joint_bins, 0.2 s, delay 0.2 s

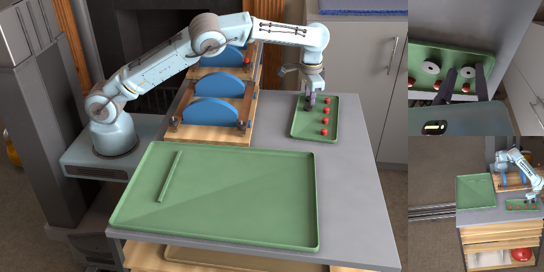R joints -4 53 24 56 -46 89 -18, 703 164 19, 0 0 -100, -29 96 0, 36. Torso joints 239. Base. Camera 638 -971 654, -21 79 -58, 98 21 -6

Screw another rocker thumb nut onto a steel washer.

128 128 128 128 128 128 128 0 128 128 128 128
